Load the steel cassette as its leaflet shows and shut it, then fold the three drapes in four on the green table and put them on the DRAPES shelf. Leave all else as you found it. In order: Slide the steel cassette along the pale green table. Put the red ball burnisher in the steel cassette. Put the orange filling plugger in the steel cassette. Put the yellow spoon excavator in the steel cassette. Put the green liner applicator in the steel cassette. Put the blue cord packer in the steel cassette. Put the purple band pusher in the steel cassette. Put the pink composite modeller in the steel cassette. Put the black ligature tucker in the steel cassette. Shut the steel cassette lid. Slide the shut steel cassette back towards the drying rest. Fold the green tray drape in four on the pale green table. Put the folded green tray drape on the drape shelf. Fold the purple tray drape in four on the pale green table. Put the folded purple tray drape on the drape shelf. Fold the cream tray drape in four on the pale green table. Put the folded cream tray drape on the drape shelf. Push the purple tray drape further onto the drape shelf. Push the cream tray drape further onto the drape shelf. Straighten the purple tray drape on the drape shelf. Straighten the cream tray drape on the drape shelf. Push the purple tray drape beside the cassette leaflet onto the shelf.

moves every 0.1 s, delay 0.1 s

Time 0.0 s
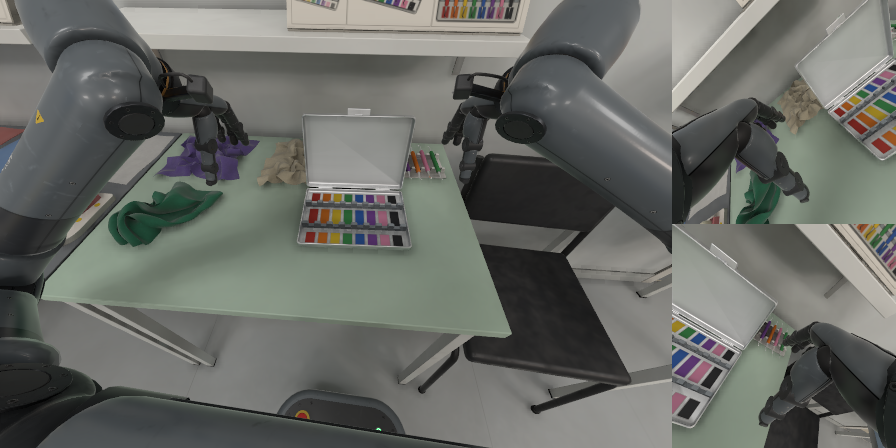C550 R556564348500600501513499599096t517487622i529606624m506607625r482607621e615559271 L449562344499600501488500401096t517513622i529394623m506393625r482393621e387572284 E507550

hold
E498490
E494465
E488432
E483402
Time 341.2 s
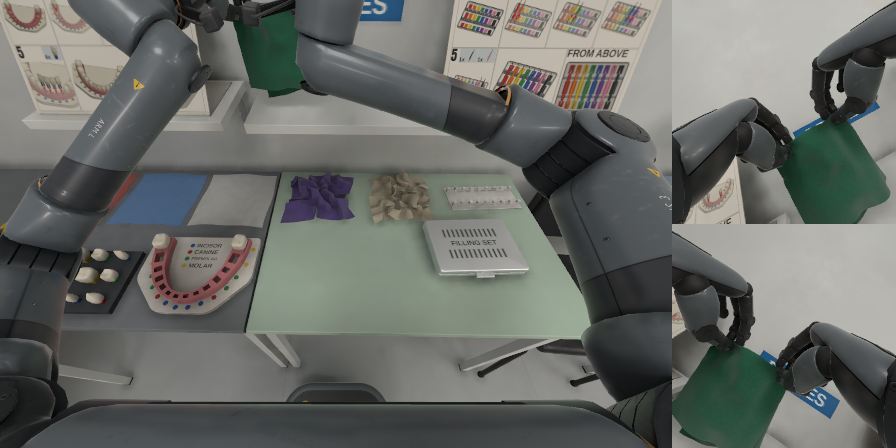C552 R480522392479563575490423563000t518542621i525558623m506559622r486543556e573545311 L456525393528561574493578438000t518458621i524443624m506445623r486457556e395573289 E500552

hold
hold
hold
hold
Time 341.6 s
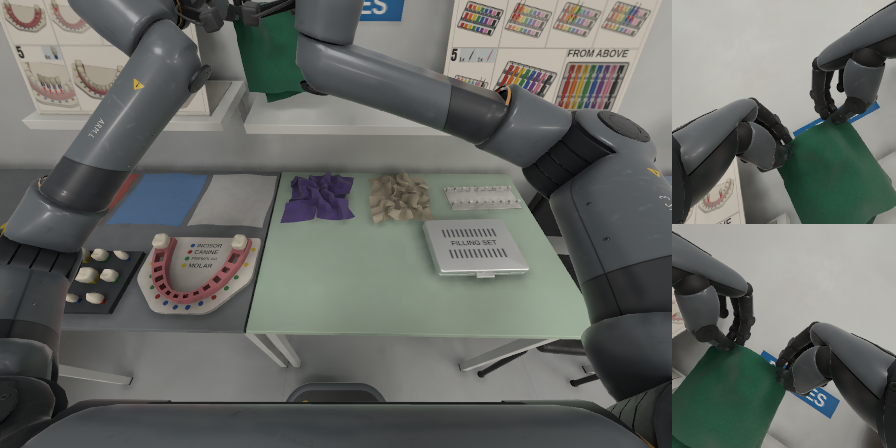C552 R480522392479563575490423563000t518542621i525558623m506559622r486543556e573545311 L456525393528561574493578438000t518458621i524443624m506445623r486457556e395573289 E500552

hold
hold
hold
hold
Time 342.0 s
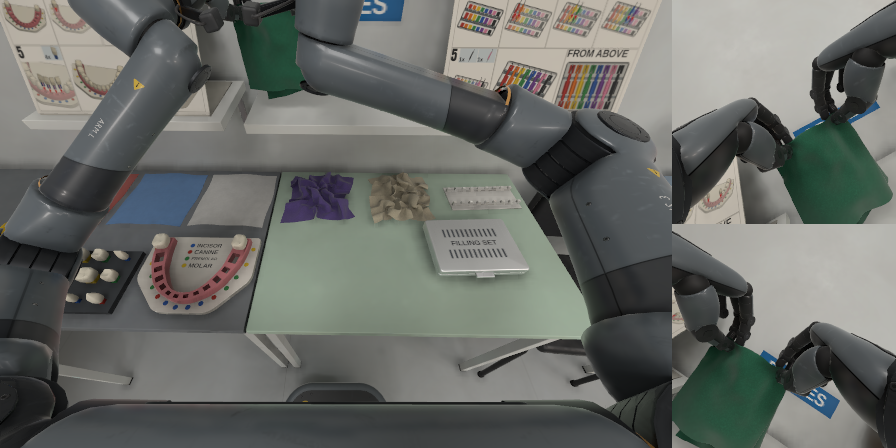C552 R480522392479563575490423563000t518542621i525558623m506559622r486543556e573545311 L456525393528561574493578438000t518458621i524443624m506445623r486457556e395573289 E500552

hold
hold
hold
hold
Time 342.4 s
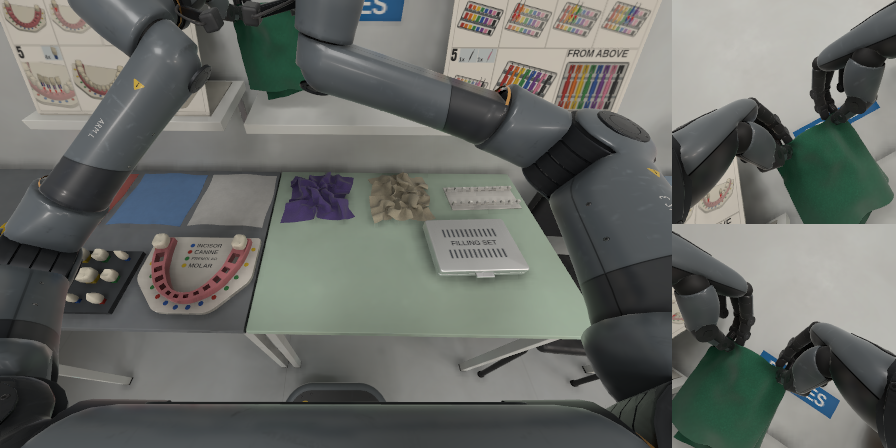C552 R480522392479563575490423563000t518542621i525558623m506559622r486543556e573545311 L456525393528561574493578438000t518458621i524443624m506445623r486457556e395573289 E500552

hold
hold
hold
hold
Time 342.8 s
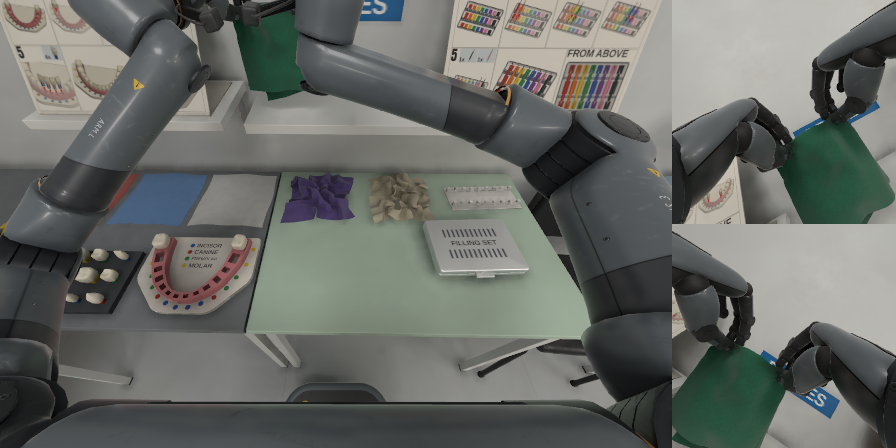C552 R480522392479563575490423563000t518542621i525558623m506559622r486543556e573545311 L456525393528561574493578438000t518458621i524443624m506445623r486457556e395573289 E500552

R500500504 L500500504
R499501509 L500501509
R499502514 L500501514
R500502518 L500502519
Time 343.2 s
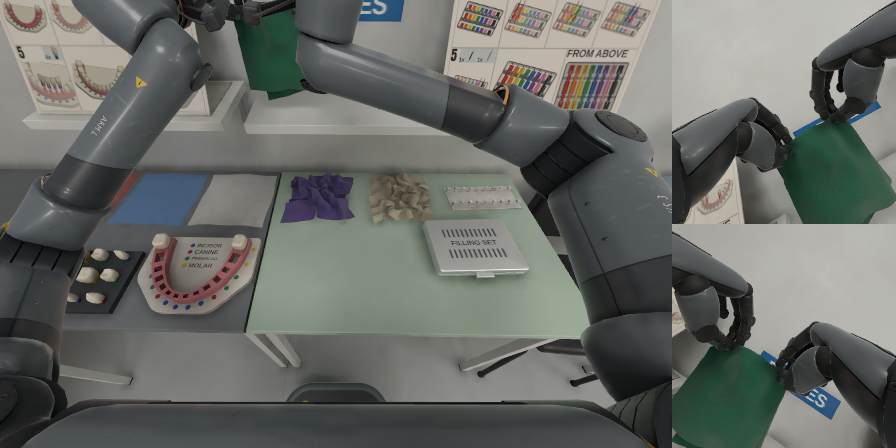C552 R480523394479563575490423563000t518542621i525558623m506559622r486543556e572545312 L456525395528561574493578438000t518458621i524443624m506445623r486457556e396572290 E500552

R499502523 L499503524
R499502527 L499503527
R499502529 L499502528
R499502529e486495503 L499503529500501500500e508497506
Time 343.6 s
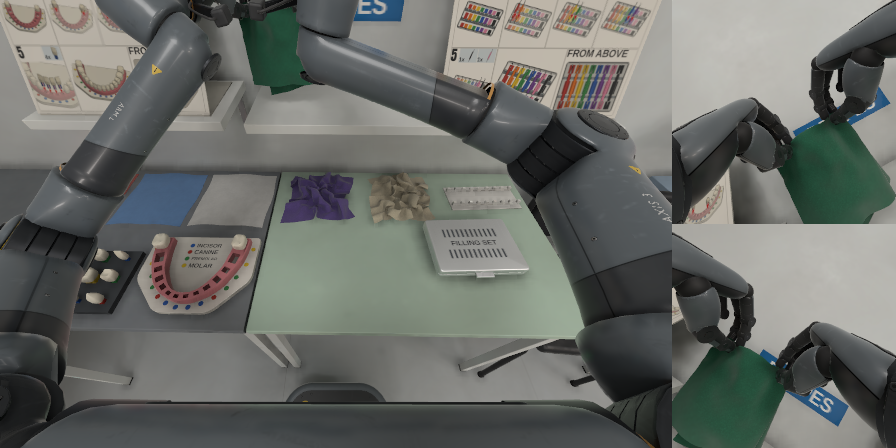C552 R480524404479564574490423563000t518542621i525558623m506559622r486543556e567546313 L455526405528561574493578438000t518458621i524443624m506445623r486457556e400571295 E500552

R499503529500500500500 L499503529
R499503529 L499502529
R499503528 L500503528
R500505527 L500506528
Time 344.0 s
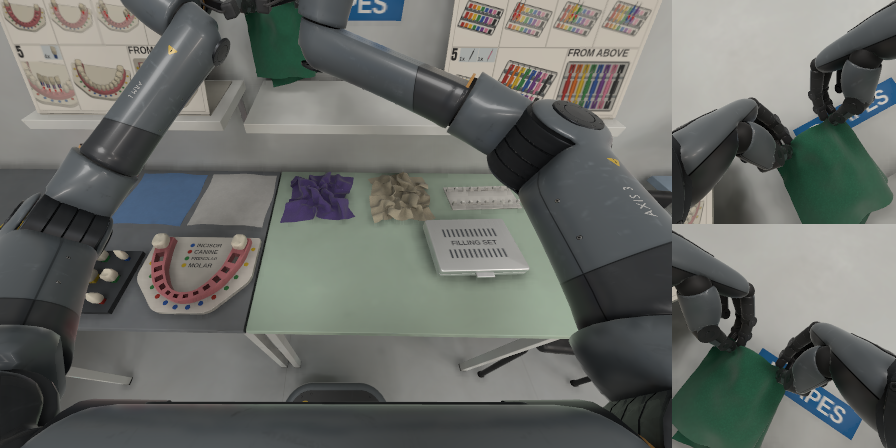C552 R479525417480564574490423563000t518542621i525558623m506559622r486543556e560544314 L455527418529561574493578438000t518458621i524444624m506445623r486457556e405566300 E500552

R500509526 L500509527
R500514523 L500513523
R500519511500500500500 L500519510500499500500
R500523498499500500500e506510500 L500524497499499500500
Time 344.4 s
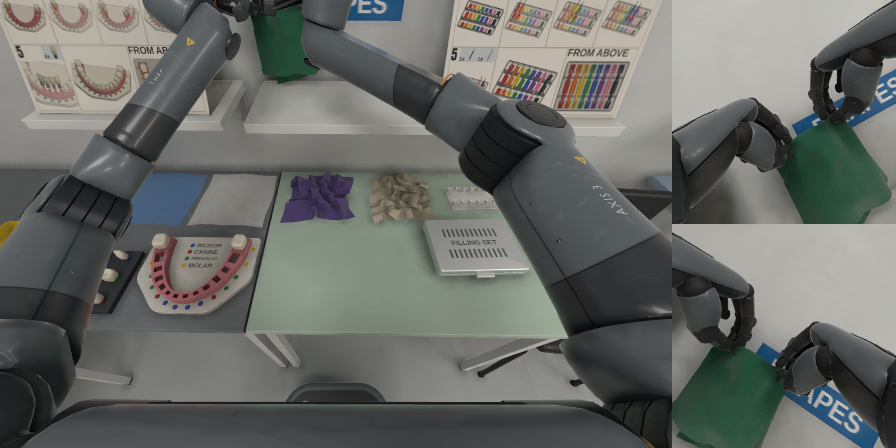C552 R479529428479564574490423564000t518542621i525558623m506559622r486543556e551544314 L455531429529561574493578438000t518458621i524443624m506445623r486457556e412564305 E500552

R500524487498500500500e515512500 L500524487498500500500
R500521481498500500500e518514499 L500521481498500500500
R500521479497500501500e518513499 L500519479497500500500
R500520479497500500500 L499520479497500500500
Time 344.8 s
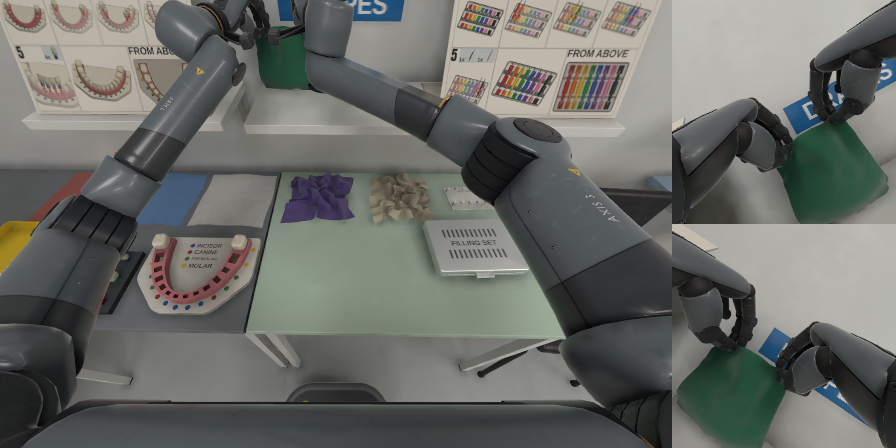C552 R479539424479566572490425565000t518542621i525558623m506559622r486543556e556550314 L455542425528563572493576436000t518458621i524443624m506445623r486457556e410571301 E500552

R500520479497500500500 L499519478497500501500
R499520478497500500500 L500520478496500501500
R500519478497500500500 L500518478497500500500
R500519478496500500500 L500519478497500500500
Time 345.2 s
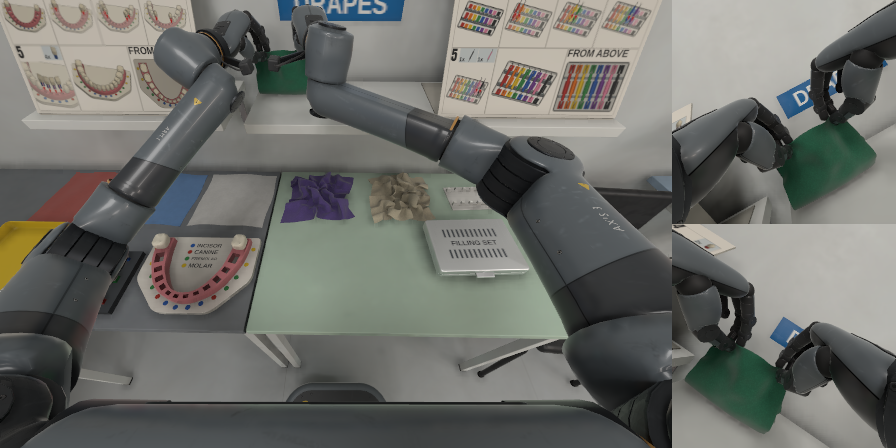C552 R479548415479569570490428568000t518542621i525558623m506559622r486543556e563555313 L455551416527567569493573432000t518458621i524443624m506445623r486457556e405578294 E500552

R500519479496500500500 L500519479497501500500
R499519479496500500500e511508496 L500519479497501500500
R500520479497500500500e512507496 L499520478496500500500
R500519479497500500500 L499519478496500500500e489507483
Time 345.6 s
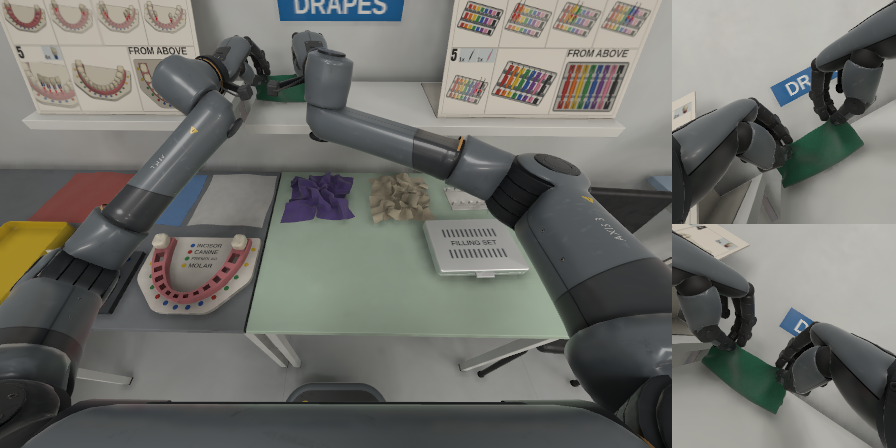C552 R479557406479572566490431572000t518542621i525558623m506559622r486543556e568560311 L455559406528569566492570429000t518458621i524443624m506445623r486457556e400584287 E500552

R500517481497500500500 L500516481497500500500e490505485
R500514485497500500500 L500513485498500500500e493505488
R499510489 L500510489498500500500e496505491
R499507492 L500507492
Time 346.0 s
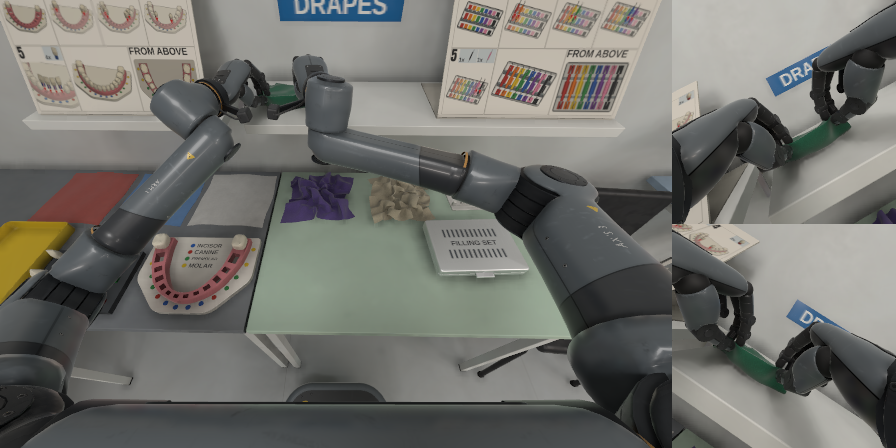C552 R479564398479574563491434574000t518542621i525558623m506559622r486543556e572564309 L454567398528572563492567427000t518458621i524443624m506445623r486457556e397588281 E500552

R500504496499500500500
L501501499
hold
hold
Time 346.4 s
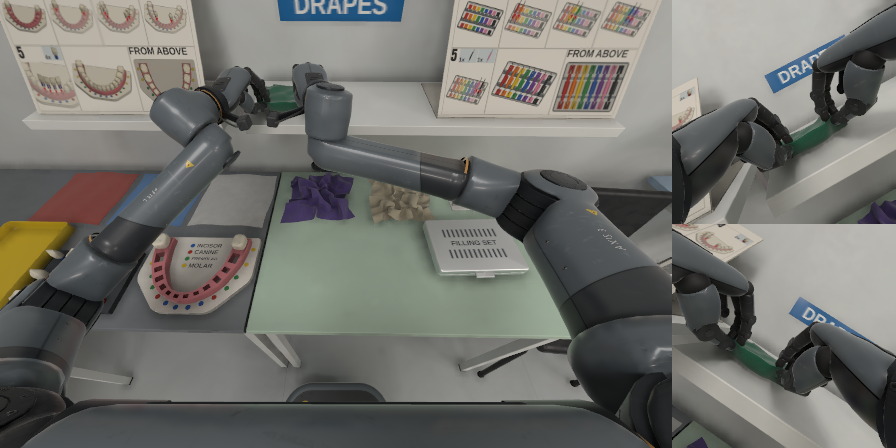C552 R479566395479575562491435575000t518542621i525558623m506559622r486543556e572565309 L454569396528573563493567426000t518458621i524443624m506445623r486457556e396589279 E500552

hold
hold
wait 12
R500501496 L500501497499501500500
R500502493500499500500 L499503494
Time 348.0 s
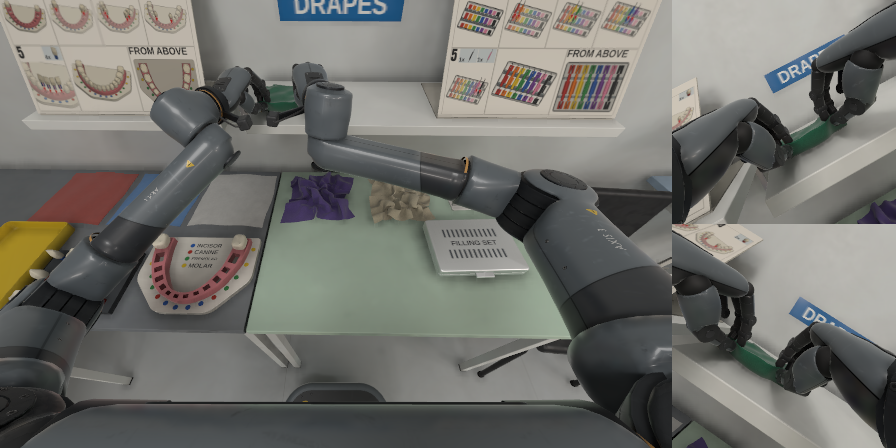C552 R479566395479575562491435575000t518542621i525558623m506559622r486543556e572565309 L455569395528573562492566426000t518458621i524443624m506445623r486457556e396589279 E500552

R500502492 L499503493
R501501493t501507498 L500501493
R501500494t500502499i500498499m500499500r500499502 L500499494t500497499i500502499m500501500r500501502
R501498495t500494501i500502500m500502501r500499505 L500498495t499504501i500498500m500496501r500503506
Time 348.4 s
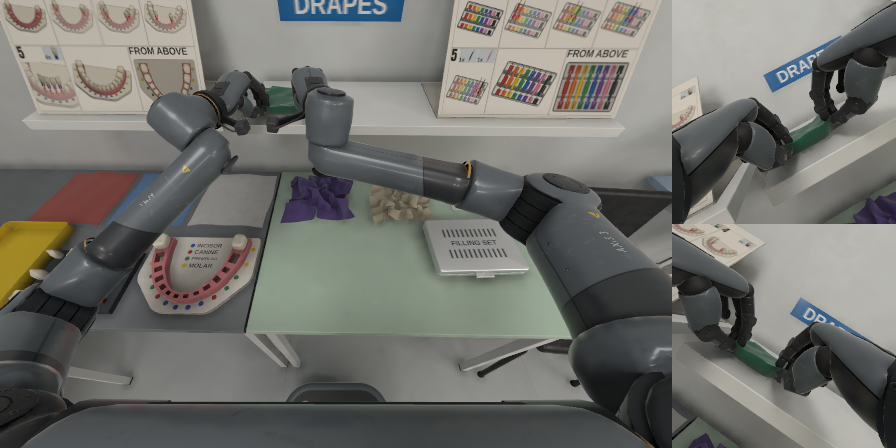C552 R479567392478575562490435575000t518542621i525558623m506559622r486543556e574566308 L454570393528573562492566425000t518458621i524443624m506445623r486457556e395589277 E500552

R500497494t499484502i501509501m500508502r500498509 L500497494t499515502i501490501m500488502r500501506
R499496492t499487503i501506502m500505502r500499508 L500497492t499511502i500494501m500493501r500502507
R499496490t499487502i501509501m500508501 L500496489t500512502i501491501m500492501r500500506
R500496487t500496501i500503500m500502500 L500496486t500504500i500498500m500498500r500501504
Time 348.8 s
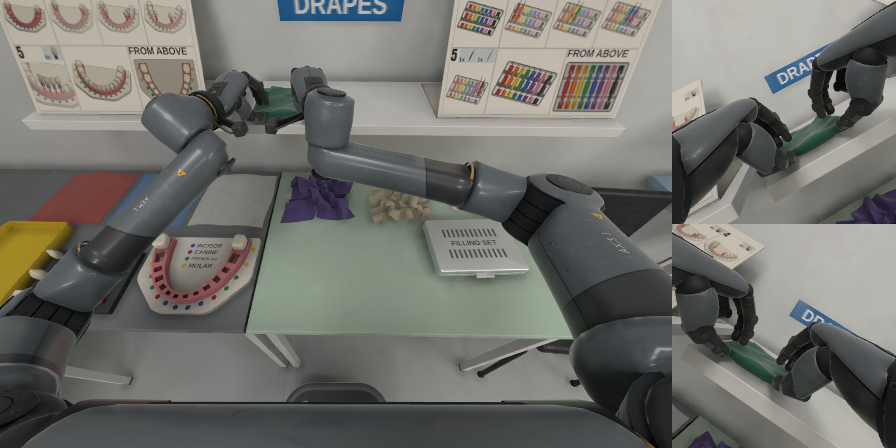C552 R479566389478575562490435575019t517530623i525565625m506565625r487540565e575566308 L454569390528574562492566425016t517469623i525436624m506436624r487460564e394589275 E500552

R500495482t500494500i501505500m500505500 L500495482t500507500i501493500m500493500
R500494478t500499500i500501500m500501500 L499493479t500502500i500499500m500498500
R500492475t500496500i500504500m500504500e506497499 L499491475t500505500i500495500m500495500
R500491473t500498500i500501500m500502500e506496499 L500491473t500503500i500498500m500498500
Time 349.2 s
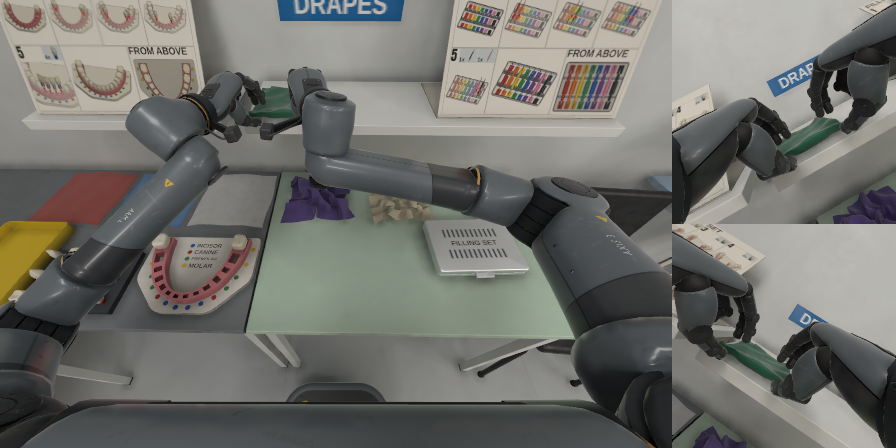C552 R479564381478575562490435575028t516524624i526569625m506569625r487541566e576567307 L454566381528573562492566425027t517475623i525431624m506431624r487460567e391590271 E500552

R500491474t500496500i500503500m500504500e503499499 L500491474t500504500i500496500m500496500
R500492478i500502500e501498500 L500492478
R500495487 L500496487
L500499496
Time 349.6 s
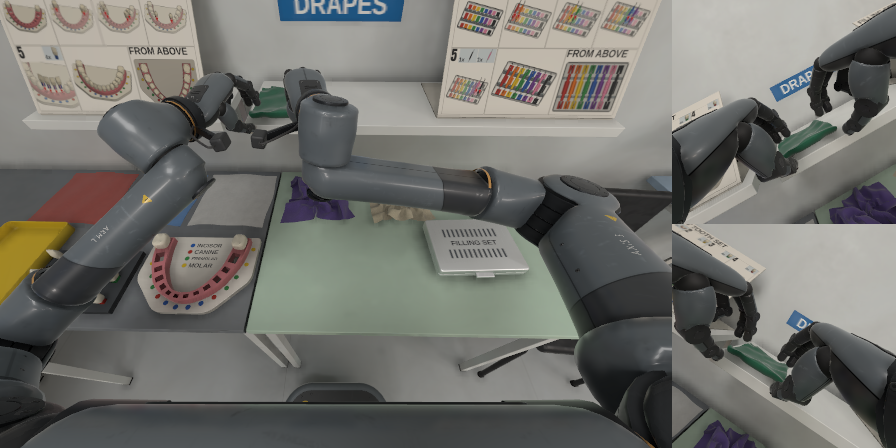C552 R479560371478575562490435575035t516521624i526572625m506573625r487541566e578566307 L454562371528573562492566425035t517479623i526428625m506427624r487460567e387589265 E500552

hold
hold
hold
hold
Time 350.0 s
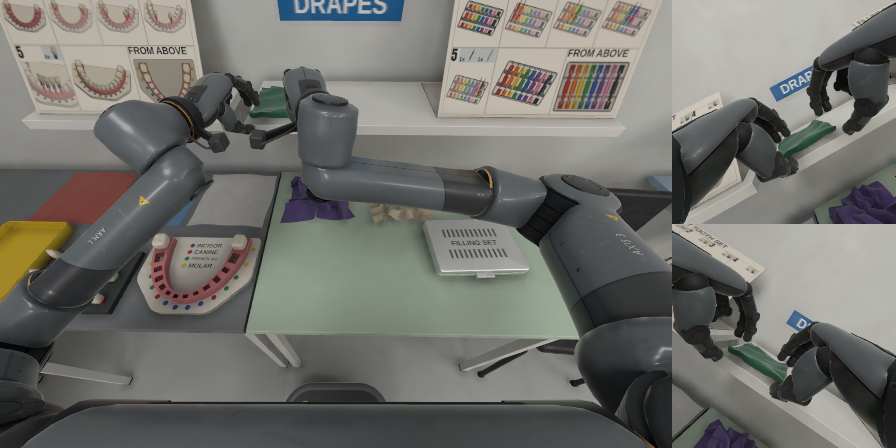C552 R479560370478575562490435575036t516521624i526573625m506573625r487541566e578565307 L454562371528574562492566425035t517479623i526427625m506427624r487460567e387589264 E500552

R499500499
R499500499
hold
hold
hold
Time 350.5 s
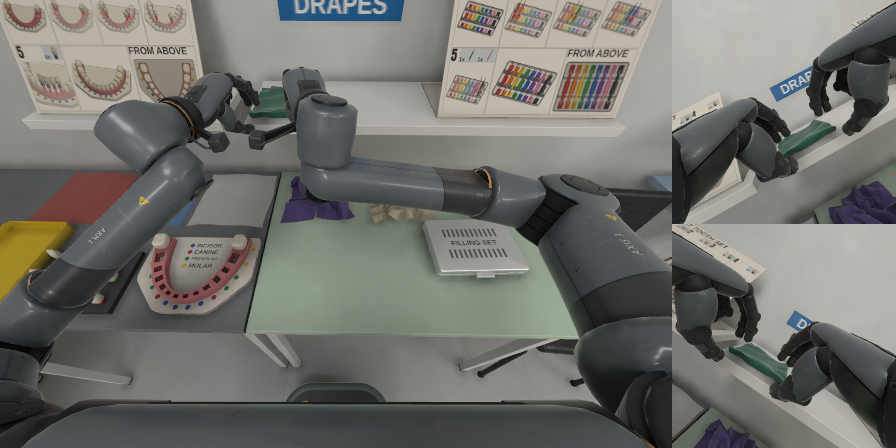C552 R479560370478575562490435575036t516521624i526573625m506573625r487541566e578565307 L454562371528574562492566425035t517479623i526427625m506427624r487460567e387589264 E500552

R503502497499500498500m500499500 L501503497499500502500
R506505495498499496500t500501500i500499500 L501506495499500504500t500499500
R510508492497498493500 L502510492498501507500i500501500m500501500
R514512490497498490500 L503514490496501509500m500502500
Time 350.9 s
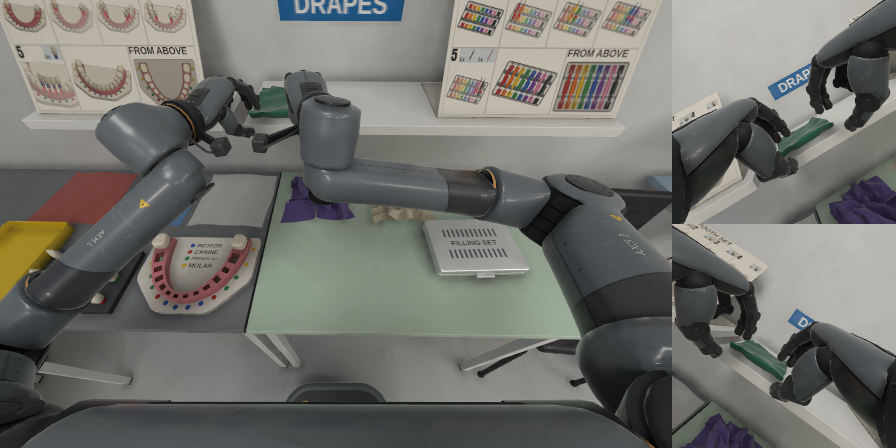C552 R480561369481577560486437576035t516521624i526572625m506573625r487541566e579565306 L454564369525575561489565425035t517479623i526427625m506427624r487460567e387588263 E500552

R517515487496498488500t501505499i500498499m500498499 L503517487495501511500t500496500i500502500
R519518484494497487500t500502500i500498500m500498500 L504520485495502512500t500499500
R520521484493496486500t500504500 L504524484494502513500t500497500m500501500
R520524486493495486500t500499500e520494491 L504526485494503512500t501493498i500504499m500504499r500500498
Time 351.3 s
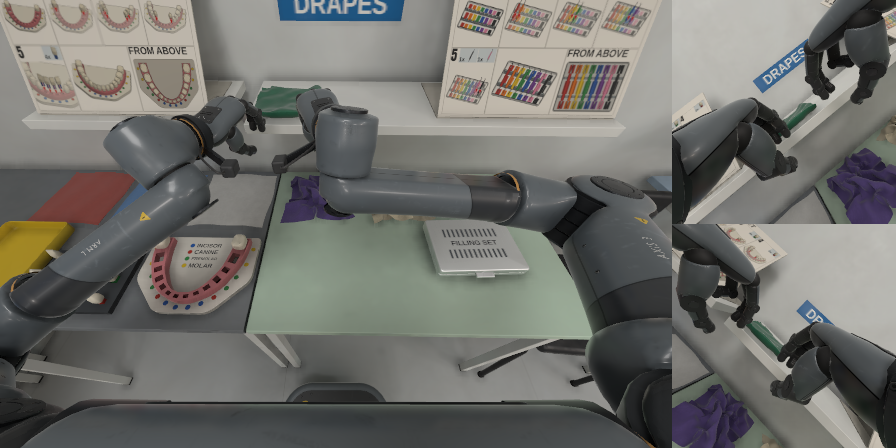C552 R488569362493584554472446580030t517524623i526570624m506571624r487541566e586563304 L455573363513583555477556421031t517476623i526429625m506429624r487460567e384585262 E500552

R517529489494494489500e518496490 L503529489494504510500t500499500i500501500m500501500r500499500
R514533493494493492500t500499500 L502532493493505508500t500502500r500500501
R512537497493493494500 L501534497493506506500r500500501
R510537499494493496500 L500534500494507504500
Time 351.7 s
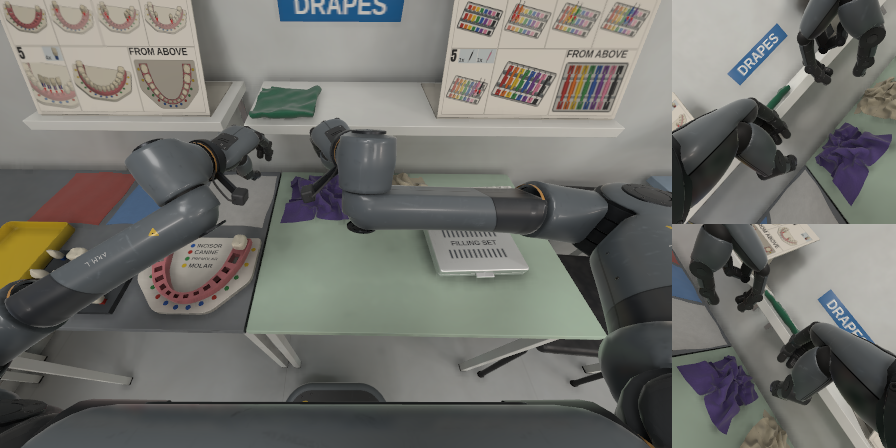C552 R495582358502589546457459580030t517523623i526570625m506571624r487541566e593563300 L456586359504589546464544418028t517475623i526430624m506430624r487460567e381583260 E500552

R509537500494493498500 L500533501494506503500
R509537500494493498500e512505489 L500533501494506503500
R509537500494492498500 L501533500494507503500
R509537501494492498500 L500534500494507503500
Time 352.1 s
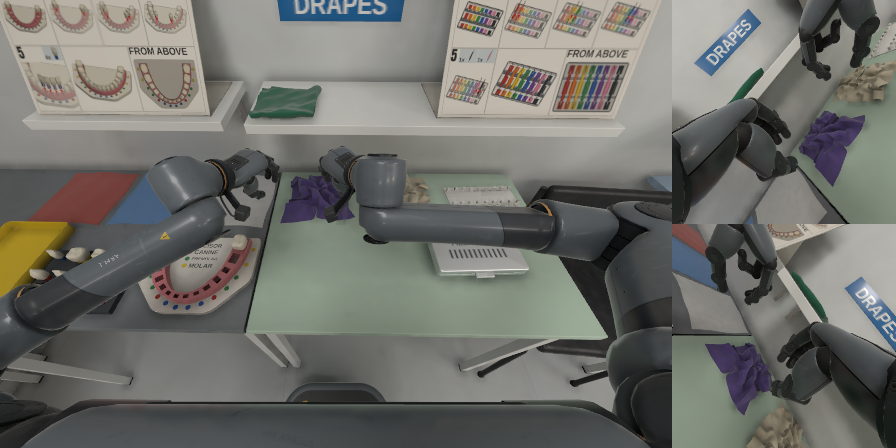C552 R499599358501592538447468578030t517524623i526570625m506571624r487541566e599566295 L456601359503593537454535418030t517476623i526430624m506430624r487460567e381582258 E500552

R509537500494493498500 L500534501494506503500e499497503
R509538500494493497500 L500534501494506502500
R509537501495493497500 L500533502494507502500
R508537503494493498500 L501533503494507503500
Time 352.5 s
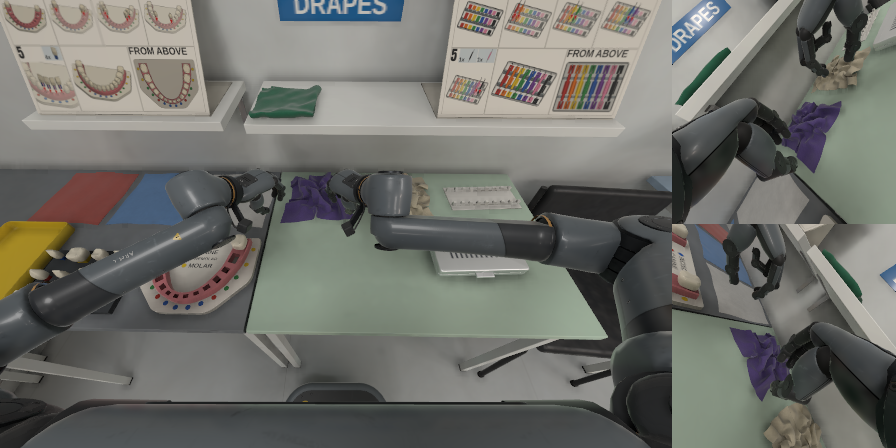C552 R503615358502595530437477574030t517524623i526570625m506571624r487541566e602569291 L456616359503596529445525420030t517476623i526430624m506430624r487460567e381581260 E500552

R507536508493493499500e498500502 L502532507493506503500
R506534514493494499500e494497507 L502531512493506502500
R504531521492495499500 L502529517493506501500
R503529526491496500500 L502527521493506501500
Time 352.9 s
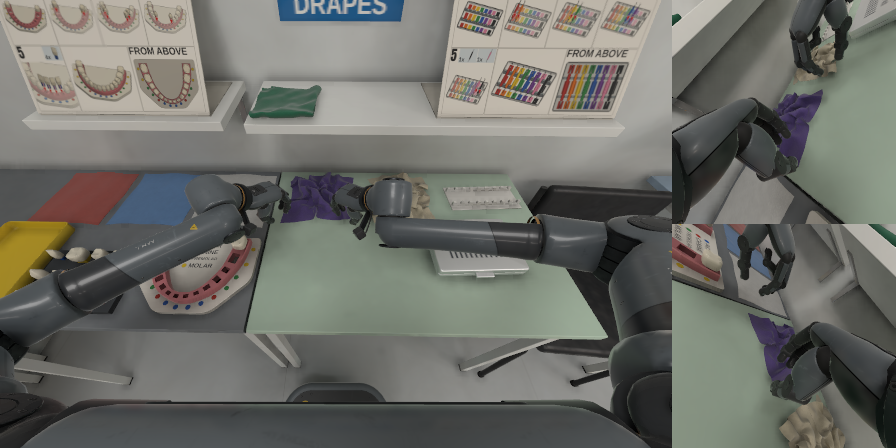C552 R506631362501598520430487570030t517524623i526570625m506571624r487541566e601569292 L456631363501598518437515424030t517476623i526430624m506430624r487460567e383582266 E500552

R502526528492497501500 L503524524493505501500
R502525529492497501500 L503523525493505501500
R501524531492497500500 L503522526493505501500
R501521532494498500500 L503522525494504501500
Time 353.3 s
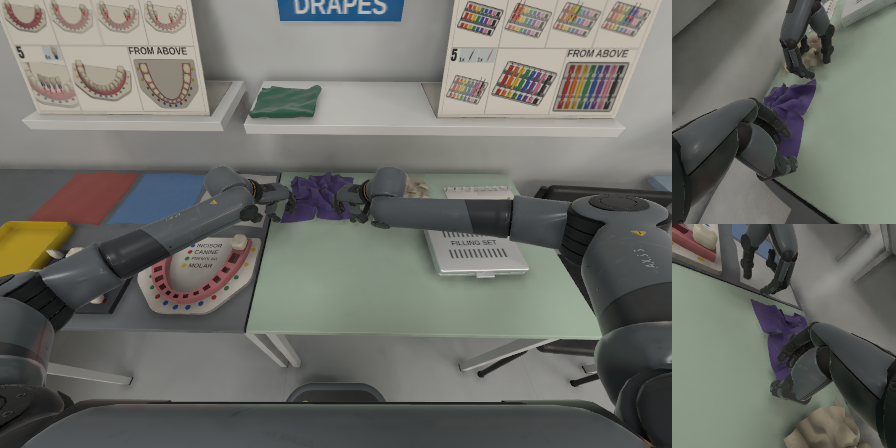C552 R507643374500600507426495567030t517524623i526570625m506571624r487541566e592567299 L458642373501600507431505428030t517476623i526430624m506430624r487460567e390583278 E500552

R502517529496499500500 L503520522496503501500
R502512524497499500500 L502516517497502501500
R501507518 L501511512
R501503513 L500508508
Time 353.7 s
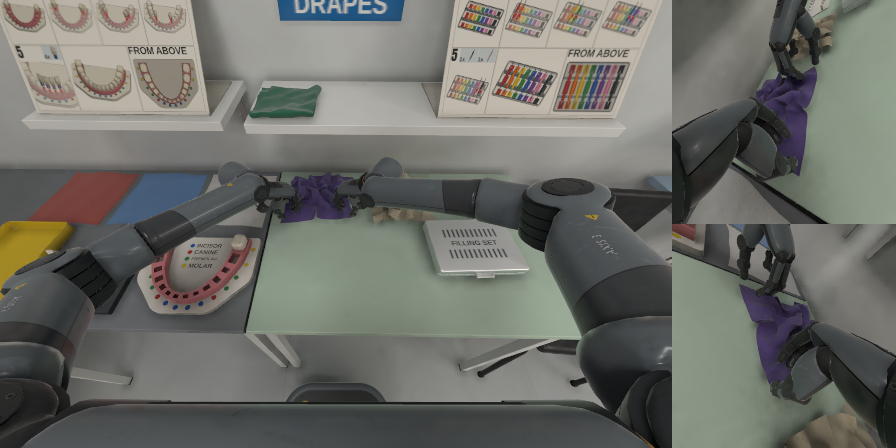C552 R507650386499600500424499565030t517524623i526570625m506571624r487541566e579566306 L459650381500600500428500431030t517476623i526430624m506430624r487460567e400584287 E500552

R501501506 L500504505
hold
R500500500
hold
R500500500
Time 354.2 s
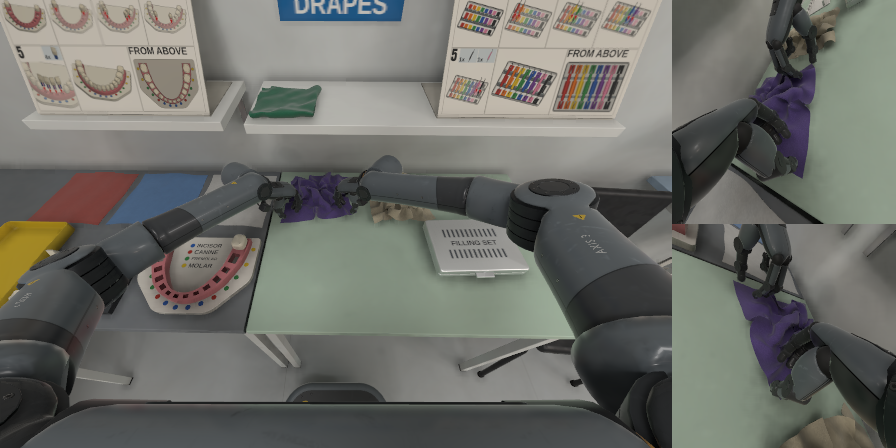C552 R507651388499600501424499565030t517524623i526570625m506571624r487541566e575567307 L459651383500600500428500431030t517476623i526430624m506430624r487460567e403584290 E500552

R501498503 L499500500
R502496506 L498500501
R503496510 L497501501
R503499512 L498502501
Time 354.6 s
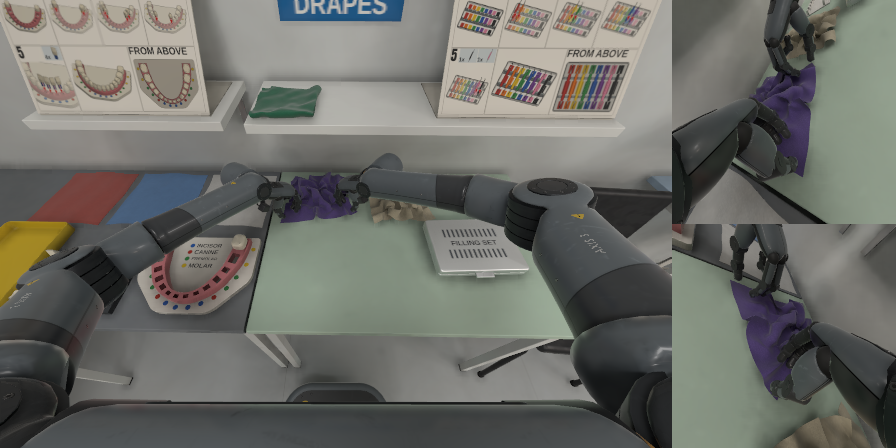C552 R508650390500600501424499565030t517524623i526570625m506571624r487541566e575567307 L458651384500600500428500431030t517476623i526430624m506430624r487460567e403584290 E500552

R502503509 L499503501
R502506504 L500504500
R501508502 L500505500
R501509501 L500506499
